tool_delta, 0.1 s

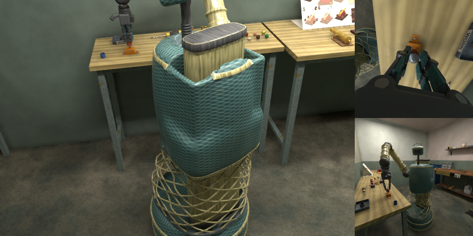R -325 684 1809, -1 100 0, 2 0 100, 24. Base. Camera 1631, -3 57 82, 100 6 0

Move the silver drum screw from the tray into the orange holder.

R498502501500500499491 B500500500
